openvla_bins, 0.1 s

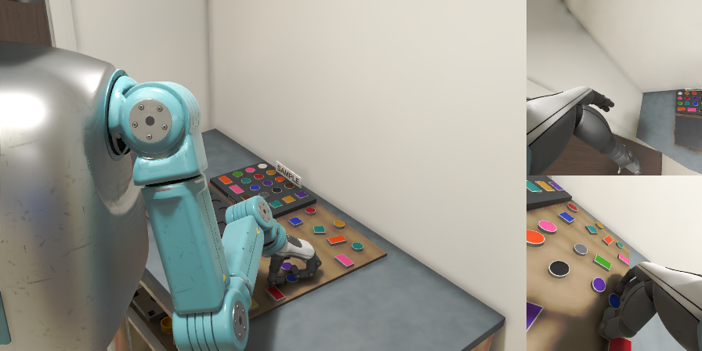R 62 222 1247, -3 86 51, 94 -15 30, 22, tips 16 21 106, 17 72 107, 6 44 74. L -321 -410 1127, -3 86 51, -10 51 -86, 96, tips 15 12 123, 21 -106 124, 4 -106 125. Base. Camera 830, 3 -86 -51

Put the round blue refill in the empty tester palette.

128 127 127 128 128 128 44 128 130 127 128 126 126 128 128 127 128 128 128 128 128 128 255 128 128 128 128 128 128 128 128 128 128 128 128
